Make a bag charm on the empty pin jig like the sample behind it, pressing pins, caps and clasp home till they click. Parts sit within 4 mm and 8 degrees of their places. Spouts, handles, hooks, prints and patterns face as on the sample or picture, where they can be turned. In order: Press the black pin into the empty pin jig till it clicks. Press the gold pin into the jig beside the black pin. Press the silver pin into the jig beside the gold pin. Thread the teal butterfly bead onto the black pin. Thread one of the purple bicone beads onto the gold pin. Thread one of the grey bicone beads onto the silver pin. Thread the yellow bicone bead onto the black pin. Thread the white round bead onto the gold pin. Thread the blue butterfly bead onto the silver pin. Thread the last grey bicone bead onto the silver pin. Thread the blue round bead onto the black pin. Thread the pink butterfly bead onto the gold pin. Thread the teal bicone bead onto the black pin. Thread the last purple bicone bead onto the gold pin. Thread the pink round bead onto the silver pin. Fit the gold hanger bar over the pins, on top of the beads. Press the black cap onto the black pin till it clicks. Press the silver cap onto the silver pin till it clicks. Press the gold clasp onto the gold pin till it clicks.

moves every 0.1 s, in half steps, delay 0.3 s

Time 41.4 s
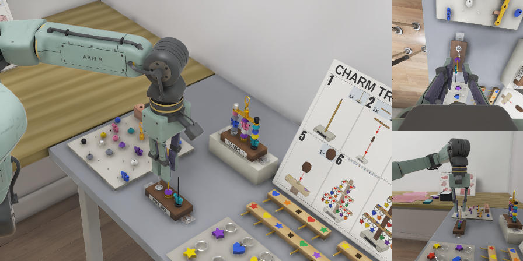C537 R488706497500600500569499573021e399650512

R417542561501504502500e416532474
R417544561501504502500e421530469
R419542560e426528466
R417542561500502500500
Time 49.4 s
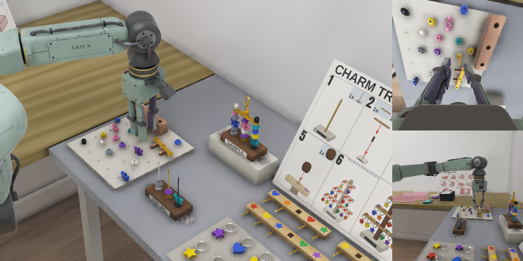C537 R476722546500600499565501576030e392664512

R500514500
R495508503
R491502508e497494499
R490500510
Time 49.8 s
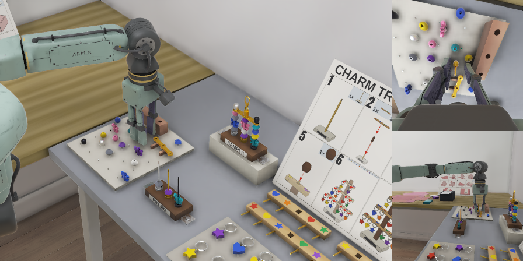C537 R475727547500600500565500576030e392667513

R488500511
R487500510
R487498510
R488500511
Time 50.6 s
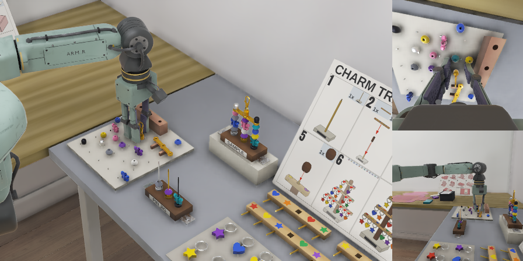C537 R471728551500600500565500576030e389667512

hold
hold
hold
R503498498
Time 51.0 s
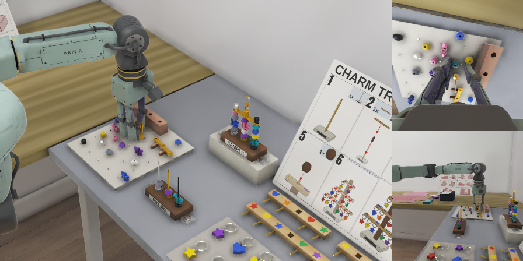C537 R469728552500600500565500576030e388667511

hold
R502494499
R500490500
R500482500
R500474500500502500500
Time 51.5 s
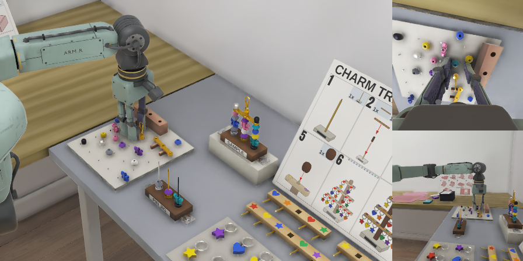C537 R469727552500600500565500576030e388667512

R499466503500518500500e504478500
R499462507500538500491e507476501
R501468513500556500500e511488503
R502480520500572500500e511494503
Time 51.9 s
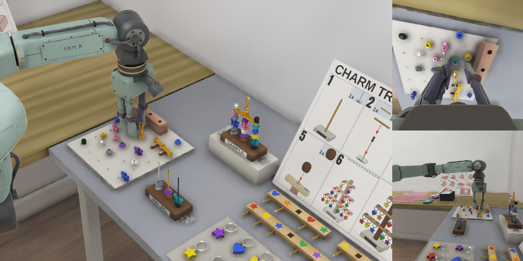C537 R469722552500600500567500574030e389664511

R500494525500578500500
R501504527500580500500
R502514520500580500500
R500518512503578501500e504512503
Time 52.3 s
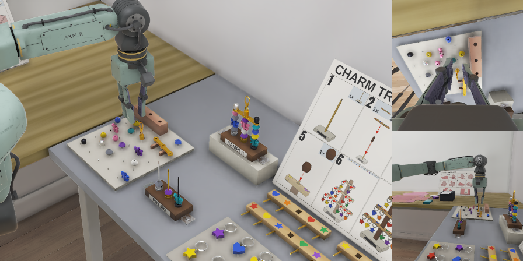C537 R469717556500600500593500537021e391662512

R498516505503566501500e497504499
R498510501500548500500e500500500
R500504500500526500500e500502500
hold
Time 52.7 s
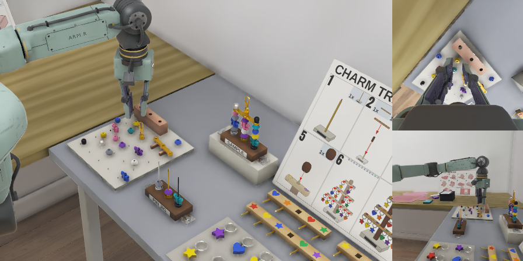C537 R470719559500600500598500479021e392665513

hold
hold
R501524502
R501544502
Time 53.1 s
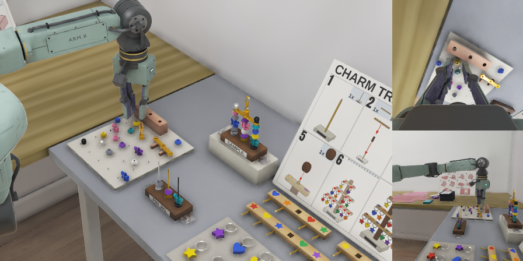C537 R470720559500600500593500463021e392665513

R500540500
R500518500
R498506501
hold
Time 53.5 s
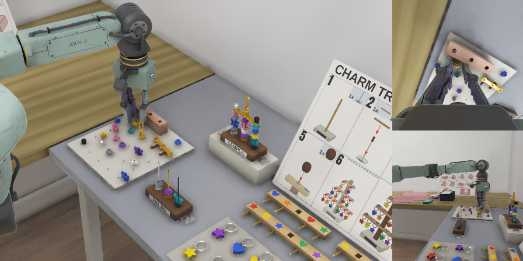C537 R470726560500600500593500463021e392669513

R500500500
R502498499500500500490
hold
R500500500
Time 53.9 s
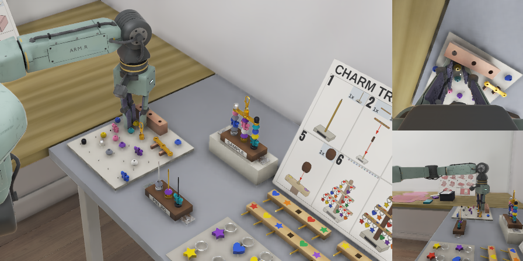C537 R469728560500600500593500463021e392670513

hold
hold
R500500500500500500495
R500498500500500500504
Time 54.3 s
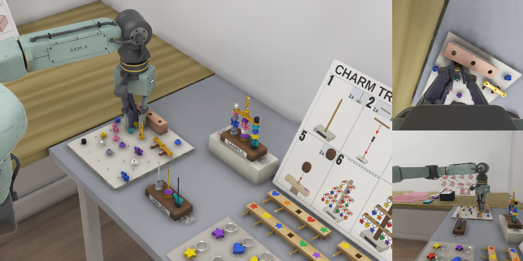C537 R470727560500600500593500463015e392670513

R500486500
R501470497500498500500
R506448485500492500500e502468499
R512434468500484500500e498460497
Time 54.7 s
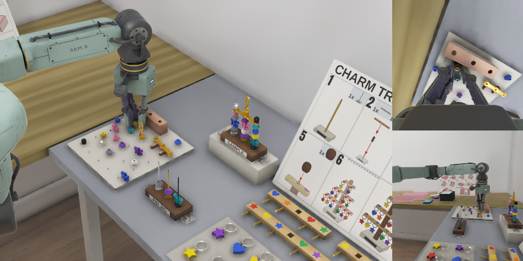C537 R470726560500600500593500463015e392669513

R521442447500476500500e498466497
R528458427498468501500e498476497
R532474418498466501500e501480497
R533480412497466499500e503482498
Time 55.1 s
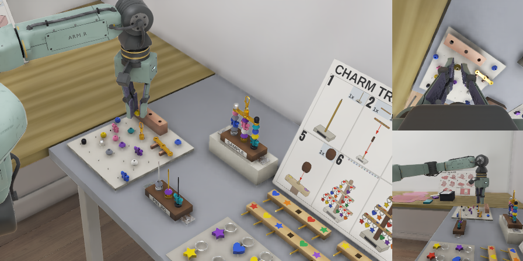C537 R472714553500600501597500475015e392662512

R535482411497464499500e506482499
R535484411497464499500
R535484411497466499500
R535484411500466500500
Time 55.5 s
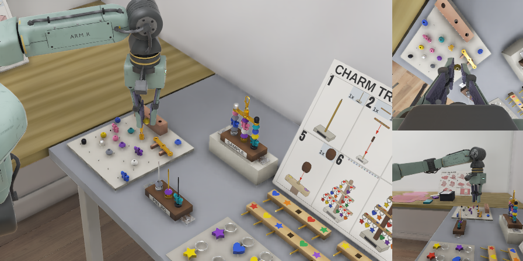C537 R479709534500600501600500501015e392657512

R535484411500466500500e526470501
R534484410497464499500
R533484412497464499500
R534486414497464499500
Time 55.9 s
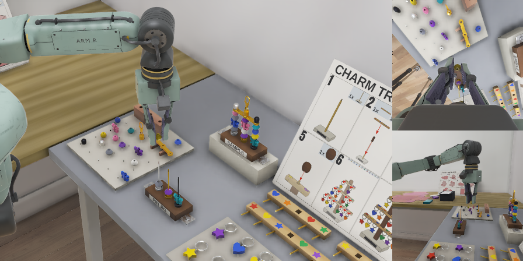C537 R487705514500600501596500527015e397652512

R533492420500466500500
R529500429500466500500e538472499
R517508453497472499500
R508514477497478499500
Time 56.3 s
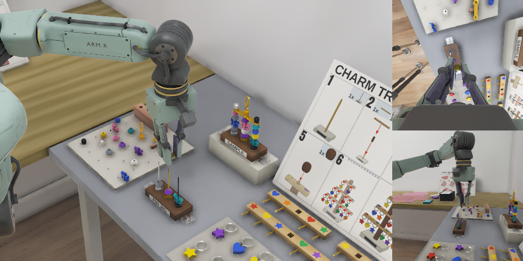C537 R494702496500600501586500552015e406647512

R502512492
hold
hold
R501502502
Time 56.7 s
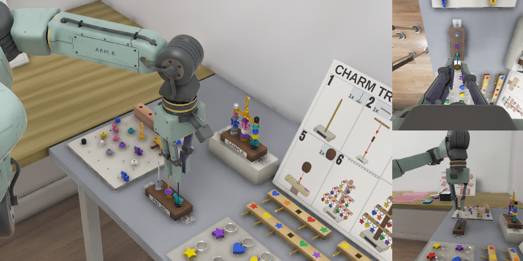C537 R496705489500600500576500565015e409644512

R501506502500498500500
R500510500500494500500
R500514500500490500500
R500528500500488500500
R500542500500488500500
